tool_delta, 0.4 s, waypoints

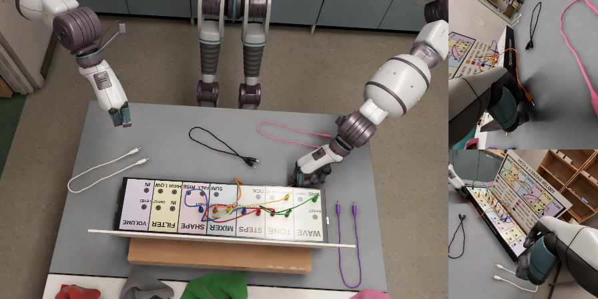R -256 923 542, 0 100 0, 39 0 -92, 12, tips 24 35 133, 26 81 135, 8 54 93. L 308 1183 435, 9 91 -41, 98 0 20, 0, tips 24 -46 133, 27 -71 136, 9 -54 93. Base. Camera 1194, 2 90 43, 100 -3 0

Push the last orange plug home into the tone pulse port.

R500500500500500500501t500500500i500500500m500500500 L525494499500500500500t499500501i500500500m500500500 B500500500
